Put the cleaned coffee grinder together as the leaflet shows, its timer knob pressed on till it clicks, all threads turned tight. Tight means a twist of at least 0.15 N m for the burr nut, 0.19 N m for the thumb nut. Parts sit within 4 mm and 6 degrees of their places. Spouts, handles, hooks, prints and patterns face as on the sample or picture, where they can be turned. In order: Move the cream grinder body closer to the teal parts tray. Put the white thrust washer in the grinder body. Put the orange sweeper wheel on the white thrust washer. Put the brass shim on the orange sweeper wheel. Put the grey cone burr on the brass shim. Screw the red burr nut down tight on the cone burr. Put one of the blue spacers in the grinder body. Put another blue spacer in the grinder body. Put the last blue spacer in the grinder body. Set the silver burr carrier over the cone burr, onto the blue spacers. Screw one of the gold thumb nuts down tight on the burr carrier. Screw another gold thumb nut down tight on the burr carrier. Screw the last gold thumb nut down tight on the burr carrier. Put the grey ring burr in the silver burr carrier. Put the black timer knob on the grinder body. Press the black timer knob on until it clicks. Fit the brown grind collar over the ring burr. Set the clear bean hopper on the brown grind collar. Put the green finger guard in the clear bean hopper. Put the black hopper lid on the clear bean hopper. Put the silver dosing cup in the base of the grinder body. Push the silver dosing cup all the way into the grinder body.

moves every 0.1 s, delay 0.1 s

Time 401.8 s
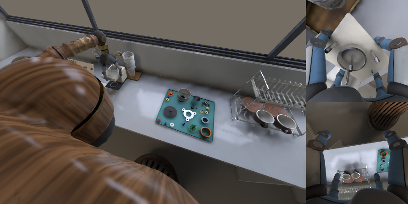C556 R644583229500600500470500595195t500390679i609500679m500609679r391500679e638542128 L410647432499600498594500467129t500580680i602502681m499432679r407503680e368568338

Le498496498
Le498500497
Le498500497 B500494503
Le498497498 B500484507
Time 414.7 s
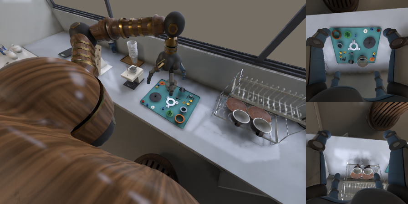C555 R643585229500600500470500595195t500390679i609500679m500609679r391500679e637542129 L520607365500600500401500485195t500609679i610500678m500390679r390500679e418553379

hold
hold
hold
hold
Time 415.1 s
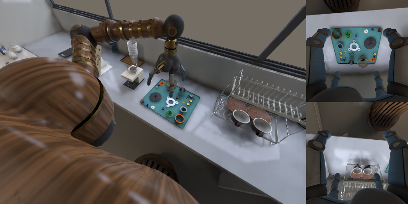C555 R643585229500600500470500595195t500390679i609500679m500609679r391500679e637542129 L521608364501600500401501484195t500609679i610500678m500390679r390500679e418553378

L499499500
L499500501
L498500501
L498500500
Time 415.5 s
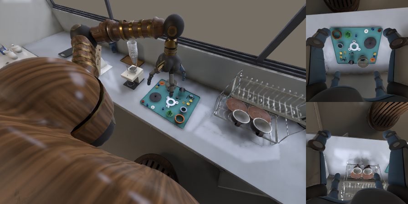C555 R643585229500600500470500595195t500390679i609500679m500609679r391500679e637542129 L521608365501600500401501484195t500609679i610500678m500390679r390500679e418553378

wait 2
Li501500500
Li507500498r493500497
Li519500492r483500492
Li524500487r476500488
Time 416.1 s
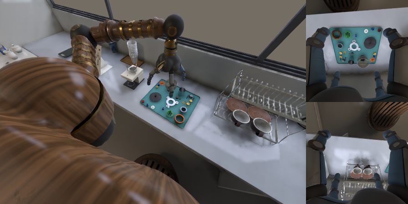C555 R643585229500600500470500595195t500390679i609500679m500609679r391500679e637542129 L521608365501600500401501484195t500609678i618500676m500390679r383500676e418553378

Lr476500486
Li516500489r482500487
Li512500491
Li509500493r495500496
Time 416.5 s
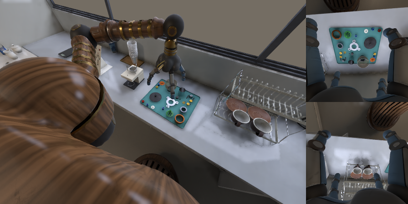C555 R643585229500600500470500595195t500390679i609500679m500609679r391500679e637542129 L521608365501600500401501484195t500609679i643500660m500390679r360500662e418553378

Lr497500497
L498501500t500497500m500503500r495500495
L494505500t500492500m500509500
L489512501500502500500t500488500m500512500
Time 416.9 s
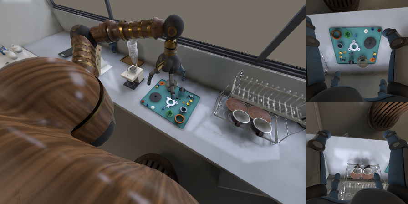C555 R643585229500600500470500595195t500390679i609500679m500609679r391500679e637542129 L520609365501600500401501484191t500605679i645500658m500395679r355500658e417554378

L483521502500511500500t500490500m500511500
L478530503500519500500t500493500m500511500e479521492
Re502499502 L475537503501523500500t500495500m500511500e475524489
L475541503501525500500t500495500m500511500e475528487
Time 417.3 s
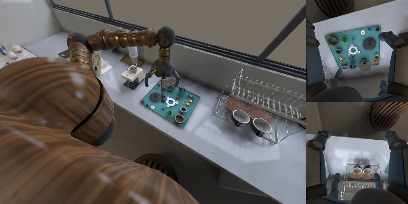C555 R644585229500600500470500595195t500390679i609500679m500609679r391500679e637543129 L511623367501600500400501510164t500593679i645500658m500410679r354500657e408564374

L477544503500525500500t500493500m500511500e477528486
L480545503500525500500t500492500m500511500e482524487
L484546502501526500500t500492500m500511500
L487546501501526500500t500492500m500511500
